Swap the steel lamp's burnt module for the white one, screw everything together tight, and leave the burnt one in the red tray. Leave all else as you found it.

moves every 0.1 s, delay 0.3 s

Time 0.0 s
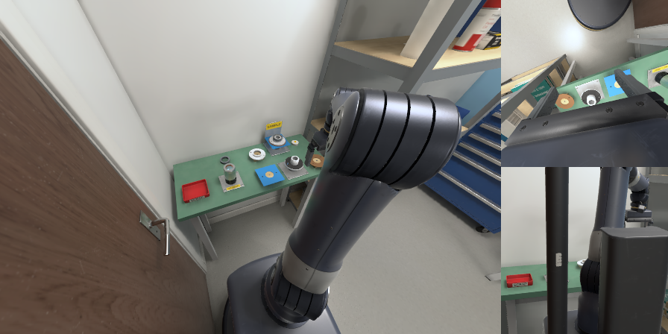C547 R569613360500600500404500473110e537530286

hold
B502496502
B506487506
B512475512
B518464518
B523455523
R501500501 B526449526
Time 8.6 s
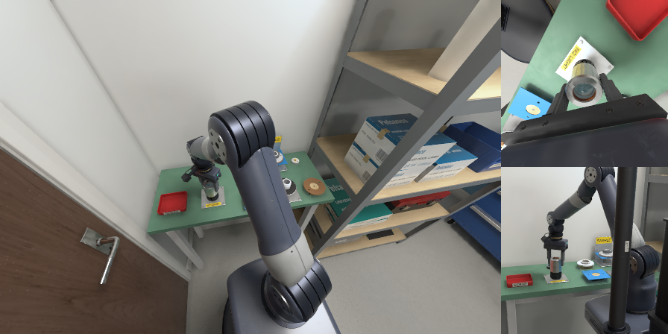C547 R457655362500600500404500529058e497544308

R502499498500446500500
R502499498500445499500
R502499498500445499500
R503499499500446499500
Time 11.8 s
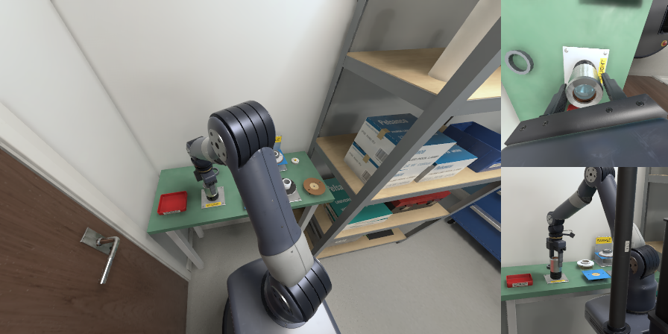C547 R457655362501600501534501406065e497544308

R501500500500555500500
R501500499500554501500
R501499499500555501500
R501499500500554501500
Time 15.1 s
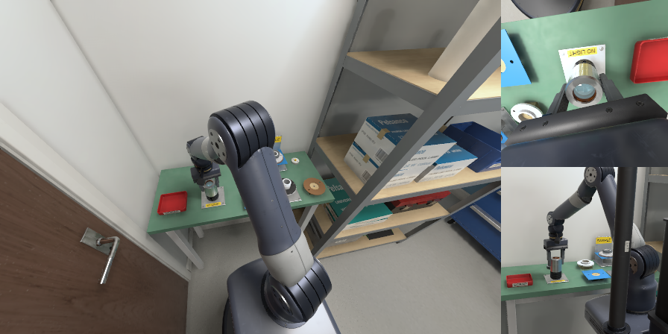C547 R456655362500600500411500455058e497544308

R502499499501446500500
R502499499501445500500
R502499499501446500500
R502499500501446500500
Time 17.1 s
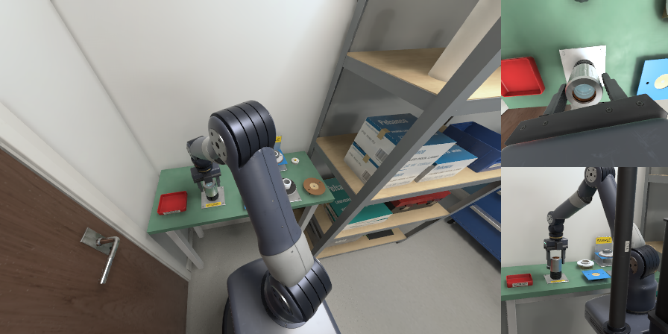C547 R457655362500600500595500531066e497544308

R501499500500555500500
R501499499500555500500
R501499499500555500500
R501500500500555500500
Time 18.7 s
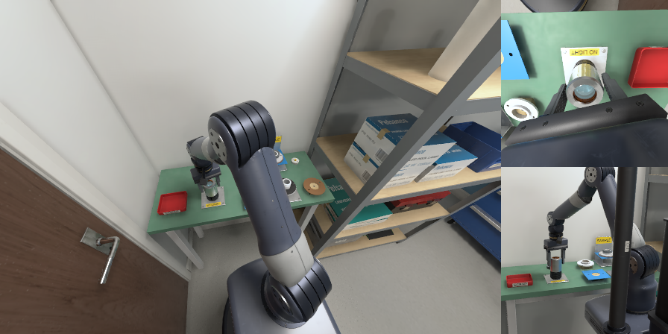C547 R457655361500600500403500475066e497544308

R501499499500554500500
R501499500500548500500
R501500500500540500500
R501500499500522500500
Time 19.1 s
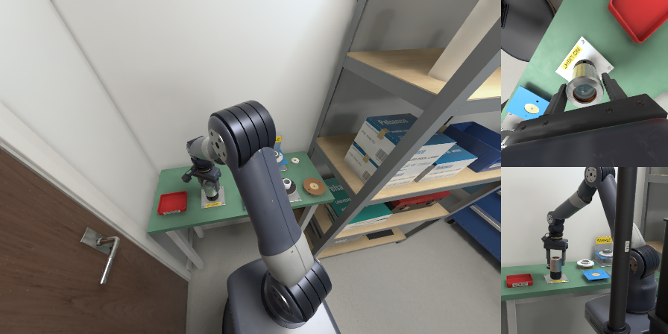C547 R457655361500600500416500554066e497544308

R501499499500508500500
hold
R501499500500500501482
hold
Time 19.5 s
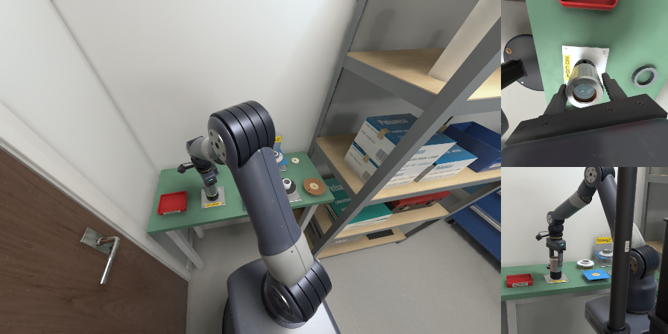C547 R457655362501600500450500586066e497544308

hold
hold
hold
hold
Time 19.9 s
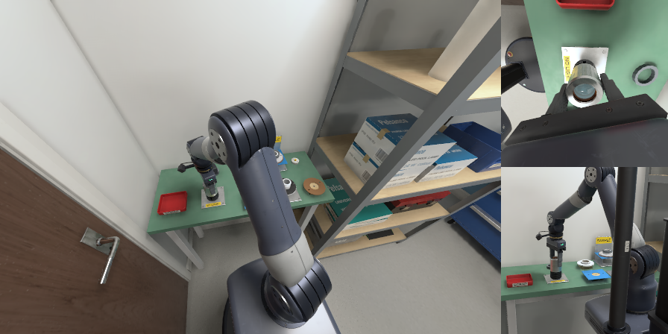C547 R457655362500600500451500587058e497544308

R501499499500491500500
R501499499500481500500
R501499499500466500500
R501499499500452500500
R501499499500447500500
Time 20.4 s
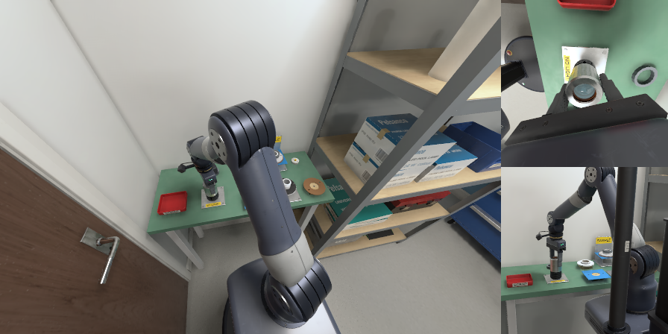C547 R457655362500600500446500584058e497544308

R501499499500445500500
R501499499501446500500
R501499499501446500500
R501499499500445500500
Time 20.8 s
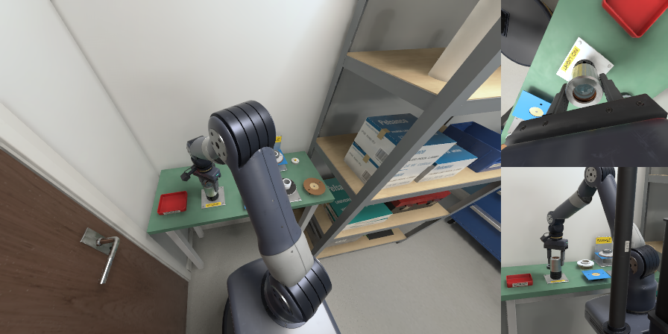C547 R456655362500600500406500535058e497544308

R502499499500445500500
R502499499500445500500
R502499499500445500500
R502500499500445500500
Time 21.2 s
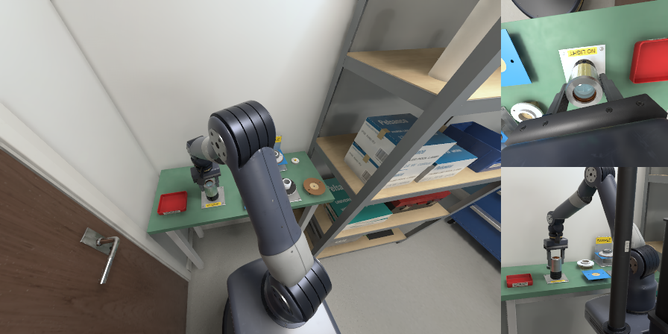C547 R456655362500600500411500454058e497544308

R502500499501446500500
R502500499501446500500
R502500499500445500500
R502499499500445500500
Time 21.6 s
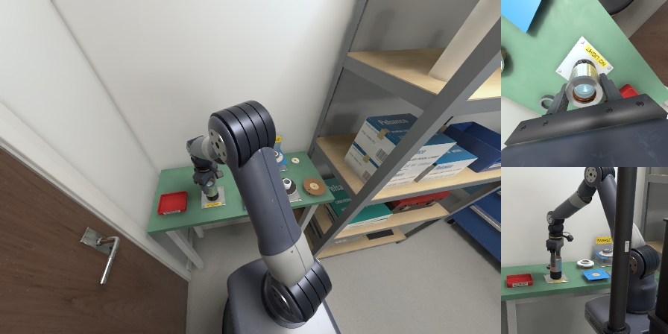C547 R456655362500600500474500403058e497544308

R502500500500445500500
R502500500501445500500
R502500500501446500500
R502500500501445500500
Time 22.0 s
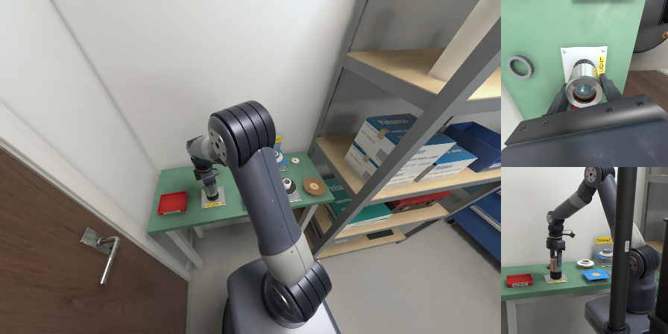C547 R456654361500600500562500422058e497544308

R502500500500447500500
R501500500500451500500
R501500500500461500510
R501500500500476500508
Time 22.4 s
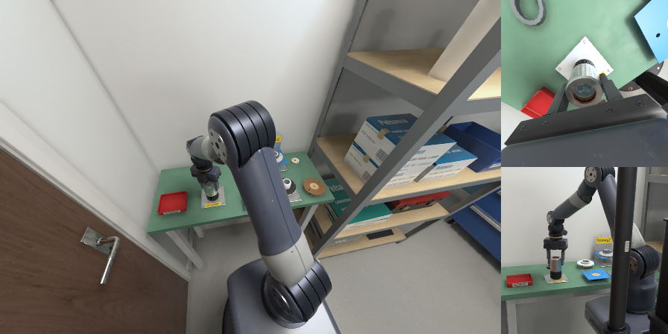C547 R456654362500600500600500493058e497544308

hold
hold
R501499500500502501500
R501499500500508501500
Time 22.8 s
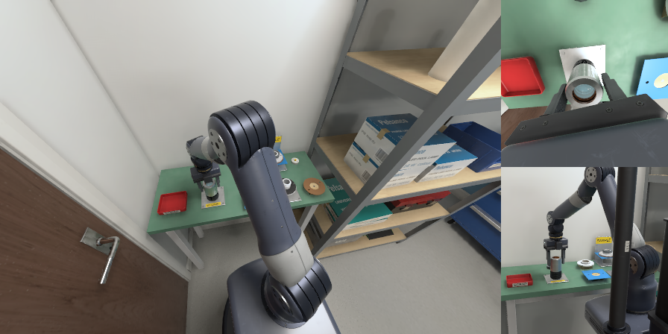C547 R457655361501600500592500539066e497544308

R501499499500518500500
R501499499500534500500
R501499499500547500500
R501499500500554500500
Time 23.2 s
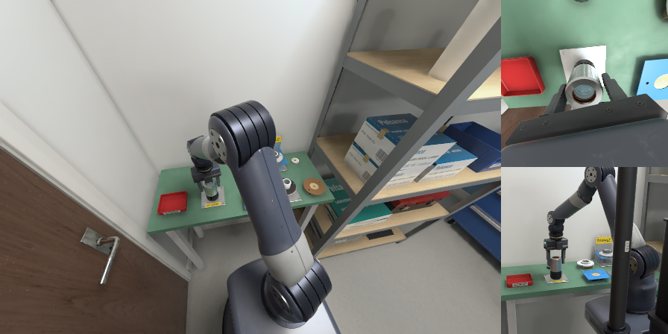C547 R457655362500600500595500532066e497544308

R501499500500555500500
R501499499500555500500
R501499499500554500500
R501500499500554500500
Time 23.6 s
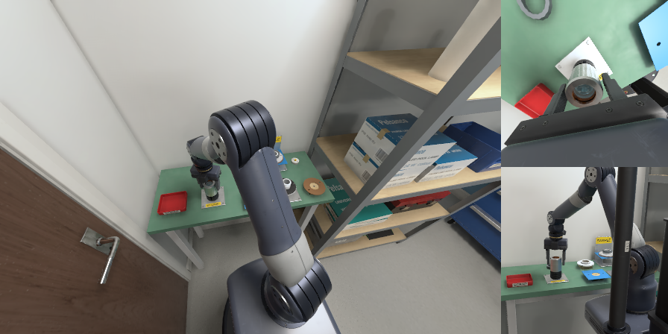C547 R456654362500600500592500461066e497544308

R501500500500554500500
R501499500500555500500
R501499500500555500500
R501499499500554500500
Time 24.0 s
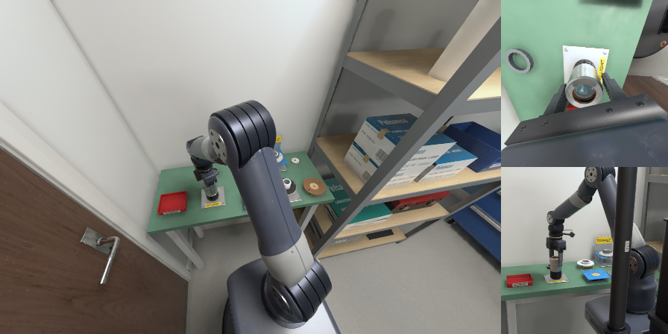C547 R457655361500600500534500406066e497544308

R501500499500555501500
R501499500500554501500
R501499500500555500500
R501499499500555500500
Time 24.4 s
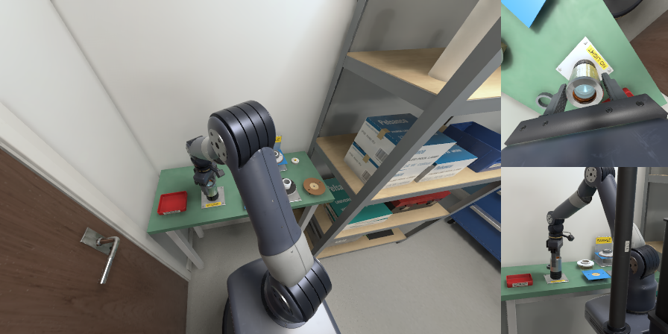C547 R457654361501600500454501411066e497544308

R501500499500554501500
R501499500500554501500
R501499500499554500500
R501499499500554500500
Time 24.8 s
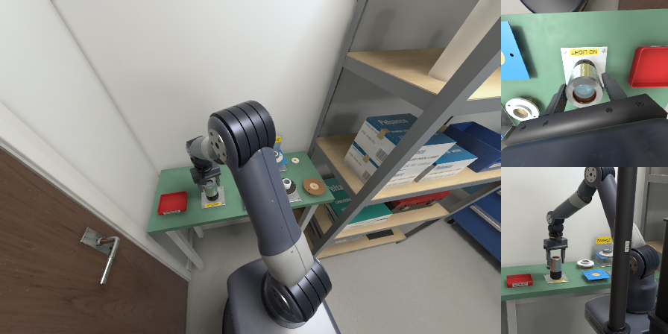C547 R457654361500600501403501476066e497544308

R501500499500553500500
R501499499500547501500
R501499500500538500500
R501499500500522500500
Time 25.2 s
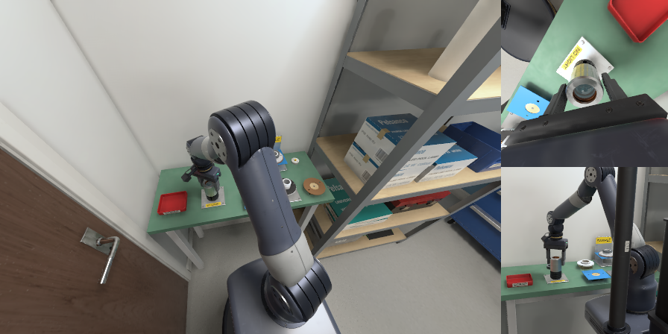C547 R457654361501600500417500555066e497544308

R501500500500507500500
hold
R501499499500500500482
hold
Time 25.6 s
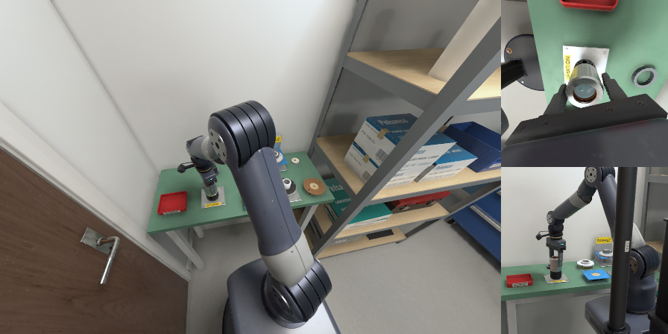C547 R457654362500600500449500586066e497544308

hold
hold
hold
hold
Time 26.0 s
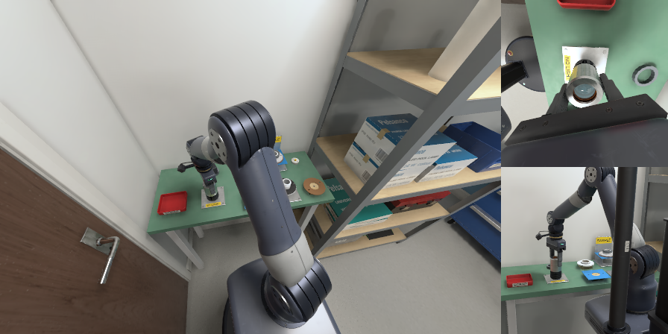C547 R457654362500600500450500587058e497544308

R501499499500491500500
R501499499500481500500
R501499499500466500500
R501499499500453500500
R501498499500447500500
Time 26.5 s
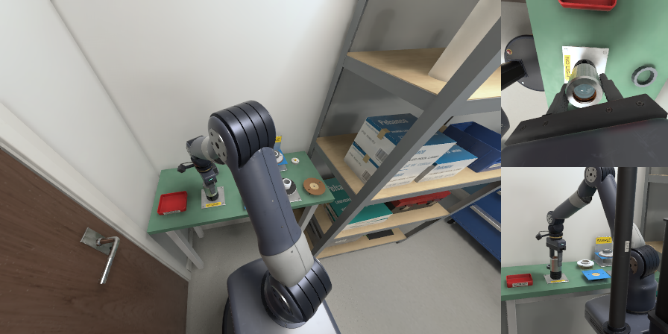C547 R457654362500600500446500584058e497544308

R501498499500445500500
R501498499500445500500
R501498499500445500500
R501497499500446500500
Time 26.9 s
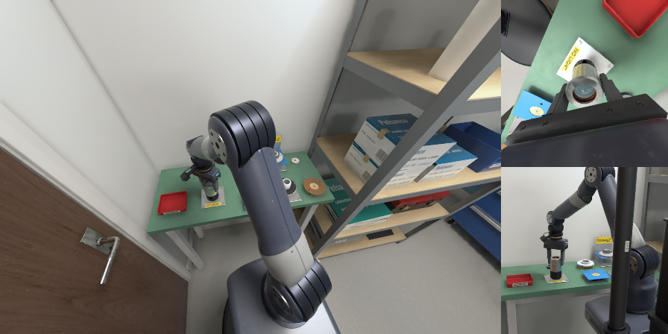C547 R457654362500600500406500535058e497544308

R501497499500445500500
R501497499500446500500
R502496499500446500500
R502496499500445500500
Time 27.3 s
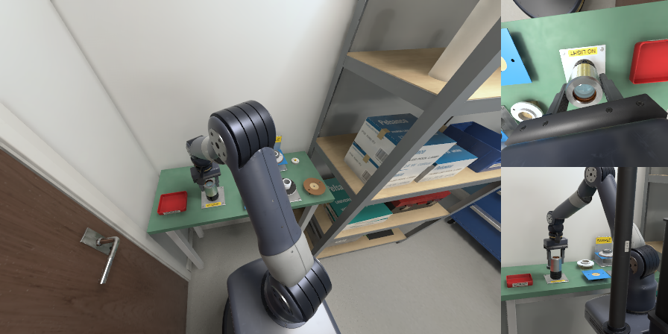C547 R456654362500600500411500453058e497544308

R502496499500445500500
R502496499500446500500
R502495499500446500500
R502495499500445500500
